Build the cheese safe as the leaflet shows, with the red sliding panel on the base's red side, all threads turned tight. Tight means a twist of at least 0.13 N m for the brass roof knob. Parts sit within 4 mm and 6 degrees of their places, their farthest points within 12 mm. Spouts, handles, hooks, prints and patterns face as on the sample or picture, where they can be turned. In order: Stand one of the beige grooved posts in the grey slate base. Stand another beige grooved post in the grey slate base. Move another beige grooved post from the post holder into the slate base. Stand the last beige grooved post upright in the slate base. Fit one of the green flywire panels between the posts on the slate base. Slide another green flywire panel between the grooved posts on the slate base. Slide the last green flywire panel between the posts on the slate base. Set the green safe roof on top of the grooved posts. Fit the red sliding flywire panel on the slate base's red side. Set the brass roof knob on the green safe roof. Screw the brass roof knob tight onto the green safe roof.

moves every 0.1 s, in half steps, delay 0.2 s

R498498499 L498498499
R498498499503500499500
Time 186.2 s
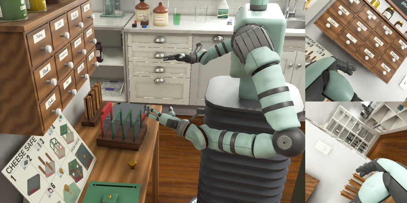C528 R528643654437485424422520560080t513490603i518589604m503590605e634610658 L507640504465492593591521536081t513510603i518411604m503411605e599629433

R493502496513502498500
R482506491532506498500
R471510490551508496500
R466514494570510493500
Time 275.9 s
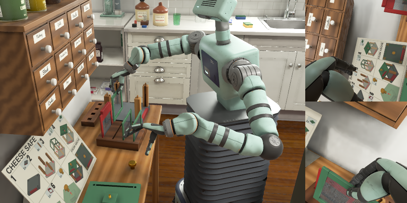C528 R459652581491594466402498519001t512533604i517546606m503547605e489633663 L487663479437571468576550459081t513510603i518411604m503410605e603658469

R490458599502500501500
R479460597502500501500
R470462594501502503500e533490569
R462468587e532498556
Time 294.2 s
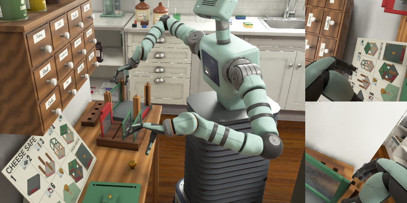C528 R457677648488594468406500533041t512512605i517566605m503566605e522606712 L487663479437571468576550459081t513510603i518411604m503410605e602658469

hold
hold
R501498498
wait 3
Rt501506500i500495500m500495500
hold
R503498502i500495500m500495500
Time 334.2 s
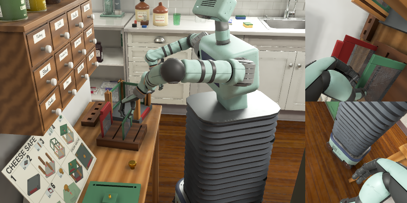C528 R512712717503594534535531411042t513512605i518567605m504567606e567638725 L471682561492594467597500478005t513469605i518452606m503452606e520604508

Lt501492497i500505498m500502498
Lt502485494i499508496m501504497
Lt502481492i499510495m501505497
L503492499t502483493
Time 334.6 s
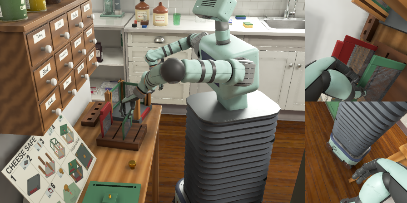C528 R512712717503594534535531411042t513512605i518567605m504567606e567638725 L471682561492594467597500477002t513469605i518454606m503454605e520604508

L503486499t502483493i499512495m500507497
L503476499
L503464499
L503450499498504499500
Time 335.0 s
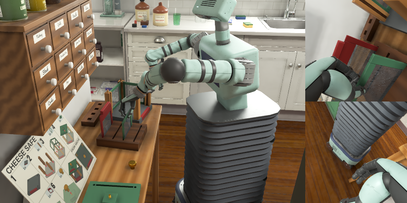C528 R512712717503594534535531411042t513512605i518567605m504567606e567638725 L471680561492594467597500478001t513467604i517454605m504454605e521602508

L502440501498508499500
L500434504500516500500
L499432509501526503500
L498430511502536501500
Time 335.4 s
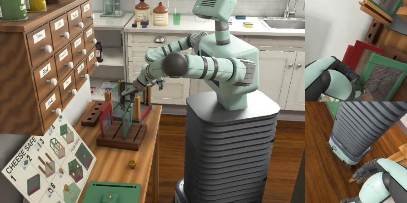C528 R512712717503594534535531411042t513512605i518567605m504567606e567638725 L471669562491594467596500473001t513467604i517454605m503454605e524595506

L497428512500542500500
L499430513502546501500
L498430515502548501500
L496436519502548501500e515486486
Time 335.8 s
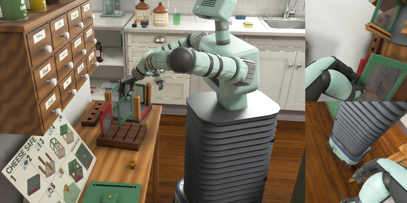C528 R512712717503594534535531411042t513512605i518567605m504567606e567638725 L470654565481594471585501447001t513467604i517454605m503454605e529590499

L496446523502546501500
L495460532502546501500
L494472541500548500500
L494482545500548500500
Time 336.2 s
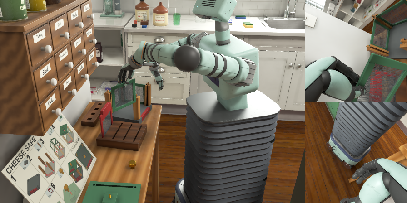C528 R512712717503594534535531411042t513512605i518567605m504567606e567638725 L468641570472594481560502420001t513467604i517454605m503454605e531589497

L494490550502548501500
L493492551502548501500
L493492551502548501500
L493492551502546501500t501483493m501506497
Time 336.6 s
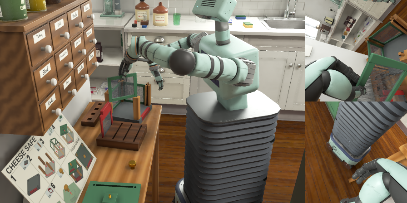C528 R512712717503594534535531411042t513512605i518567605m504567606e567638725 L466638582467594493527502404001t513467604i517454605m503454605e525596502

L493492551502546501500
L494494550502546501500
L496498546502544501500
L495502539502536501500
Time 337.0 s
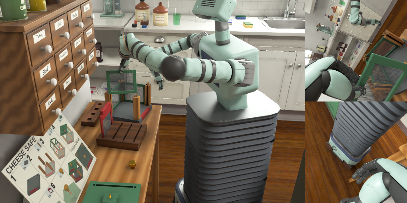C528 R512712717503594534535531411042t513512605i518567605m504567606e567638725 L464637594468594506492504400001t513467604i517454605m504454605e518605514

L497506528501528503500
L499508518501518503500
L502508508
L504506500500502500500
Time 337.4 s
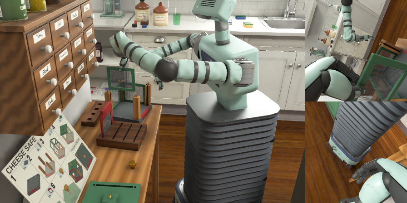C528 R512712717503594534535531411042t513512605i518567605m504567606e567638725 L462639603470594515466504406001t513467604i517454605m504454605e516609524

L504502498
hold
hold
L504500500500504504500
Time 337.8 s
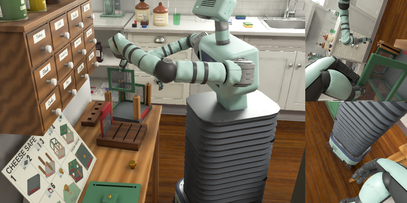C528 R512712717503594534535531411042t513512605i518567605m504567606e567638725 L463640603470594516465504407001t513467604i517454605m504454605e515610524

L509504501498506508500
L507508500497504505500
L505512499
L503510499
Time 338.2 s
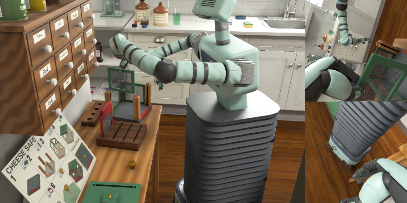C528 R512712717503594534535531411042t513512605i518567605m504567606e567638725 L463642604467593515462502408001t513467604i517454605m504454605e515611524

L501506498
Le501498503
L504498498
hold
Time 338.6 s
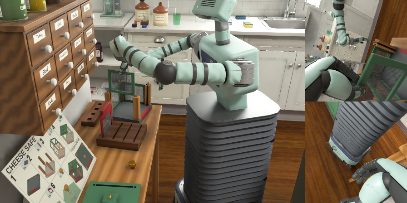C528 R512712717503594534535531411042t513512605i518567605m504567606e567638725 L463644604467593515462502408001t513467604i517454605m504454605e515612524

hold
L503498499
L504502500
L505502499
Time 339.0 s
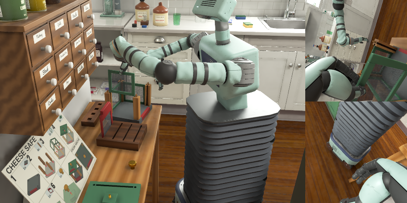C528 R512712717503594534535531411042t513512605i518567605m504567606e567638725 L463644604467593515462502408001t513467604i517454605m504454605e515612524

L505500499
hold
L504498498
hold
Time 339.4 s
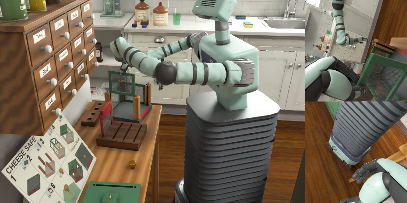C528 R512712717503594534535531411042t513512605i518567605m504567606e567638725 L463645604467593515462502408001t513467604i517454605m504454605e515612523

hold
L503498499
L503502499
L502502497
L502502497
hold
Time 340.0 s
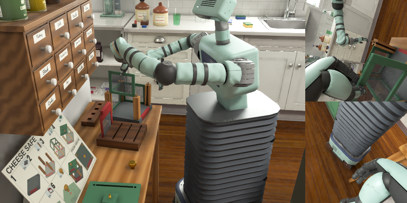C528 R512712717503594534535531411042t513512605i518567605m504567606e567638725 L463646604467593515462502408001t513467604i517454605m504454605e515613523

hold
hold
L503504499
L501514498
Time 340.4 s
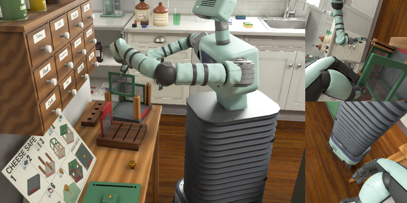C528 R512712717503594534535531411042t513512605i518567605m504567606e567638725 L463646604467593515462502408001t513467604i517454605m504454605e515613523

L499526497
L499538497499500497500
L502548497
L501552498
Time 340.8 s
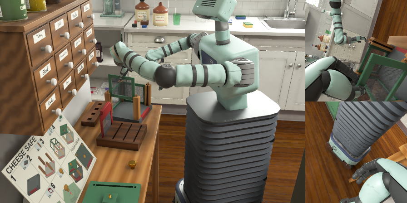C528 R512712717503594534535531411042t513512605i518567605m504567606e567638725 L463653603468594515462502408001t513467604i517454605m504454605e515617524

L501554498
L502558497498500499500e502530508
L504556498e502528508
L504552498500500500500e502530508
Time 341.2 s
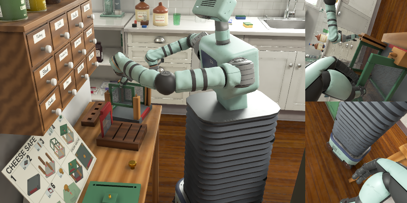C528 R512712717503594534535531411042t513512605i518567605m504567606e567638725 L462666603469594515462502408001t513467604i517454605m504454605e515624524

L502540497
L501526498
L503518499
L504508498
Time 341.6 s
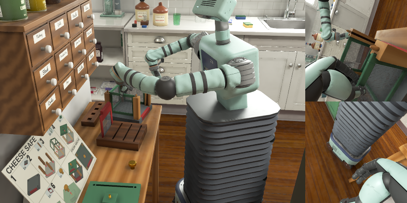C528 R512712717503594534535531411042t513512605i518567605m504567606e567638725 L462676603470594515462502408001t513467604i517454605m504454605e516630525

L504502498
hold
hold
L501500498t500492497i500506498m500503499
L501498498t501500500i500501500m500501500
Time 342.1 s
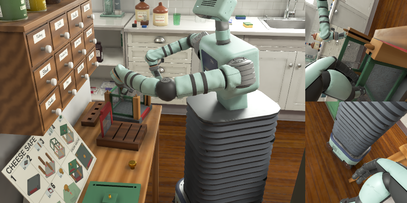C528 R512712717503594534535531411042t513512605i518567605m504567606e567638725 L463676603469594515462502408001t512468604i517454606m504454605e516630525

Lt500501500i500499500m500499500
Lt500501500i500498500m500498500
Lt500502500i500498500m500498500
L503494499t500502500i500497500m500497500
L504488498t500508500i500492500m500492500
L505480499t500509500i500490500m500490500
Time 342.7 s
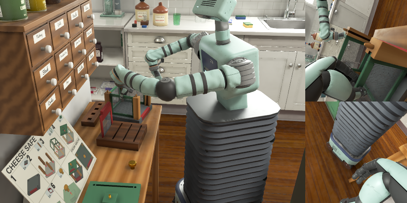C528 R511712717503594534535531411042t513512605i518567605m504567606e567638725 L462677603469594514462502408007t512470604i517451606m504451606e516630526

L511472502t500508500
L519466504i501496500
L539466509m499499500
L560472517
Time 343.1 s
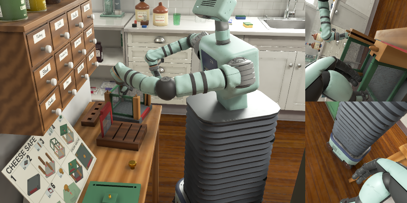C528 R512712717503594534535531411042t513512605i518567605m504567606e567638725 L464672604469594514462502408024t512479604i517442606m504442606e516628524

L579484524e503480476
L595496529e502480480
L600504536e501484491
L595508543e498486508
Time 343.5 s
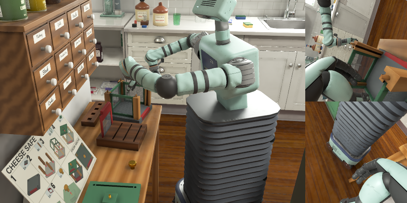C528 R512712717503594534535531411042t513512605i518567605m504567606e567638725 L480668609469594514462501408026t512480604i518441606m503442606e517623518

L583514552e493492528
L567518556e492498542
L546522551e493506547
L529520541
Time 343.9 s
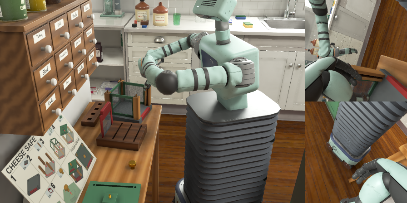C528 R512712717503594534535531411042t513512605i518567605m504567606e567638725 L497671619469594514462501408026t512480604i518441606m503442606e515620523

L516518524
L507510509
L498504503
L493500503
